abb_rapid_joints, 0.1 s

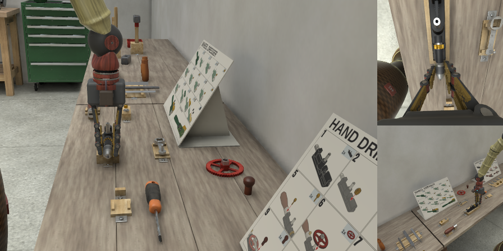R joints -4 7 40 109 1 25 113, 461 32 835, 0 1 -100, 94 -35 -1, 25. Torso joints 196. Base. Camera 132 -909 1255, 49 80 -34, 86 -51 4
MoveAbsJ [-3.8,7.0,39.6,108.7,1.3,24.6,113.3], vmax, fine, tool0;
g_MoveTo 24.7;
Set_torso [195.9];
Set_base [0.0,0.0,0.0];

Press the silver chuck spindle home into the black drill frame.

MoveAbsJ [-3.4,6.8,39.6,108.9,1.3,24.7,113.0], vmax, fine, tool0;
g_MoveTo 0.0;
Set_base [-0.1,0.0,0.0];
